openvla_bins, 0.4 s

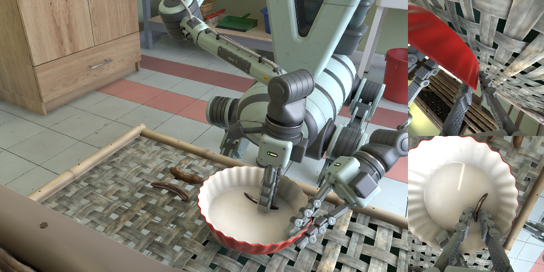R 125 126 701, -7 84 54, 44 -46 77, 19. L 171 174 629, -74 66 -13, 65 75 11, 15. Camera 896, 2 -86 -52

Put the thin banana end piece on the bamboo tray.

128 128 128 128 128 128 21 128 128 128 128 128 128 0
